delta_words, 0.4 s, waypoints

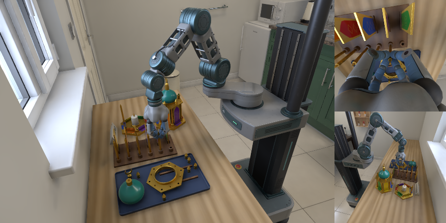R -80 605 770, 0 100 0, 78 0 -63, 8, tips 0 -13 158, 13 0 158, 0 13 158, -14 0 158. Base. Camera 730, -4 54 84, 100 7 0

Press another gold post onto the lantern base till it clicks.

R right 0 close 8t500519488i471500480m500472481r528500482 B500500500
